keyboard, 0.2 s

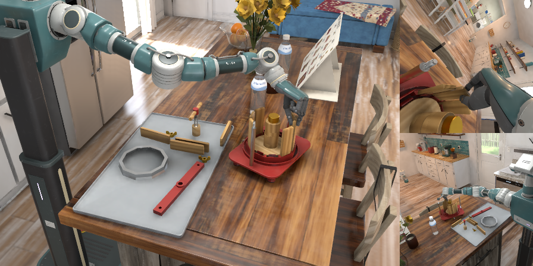R 301 729 1138, -2 92 -38, 93 -12 -34, 0, tips 16 36 125, 17 55 126, 7 45 63, -11 42 56, -22 42 51. Base. Camera 904, -1 56 83, 100 2 0

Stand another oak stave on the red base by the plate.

> f5
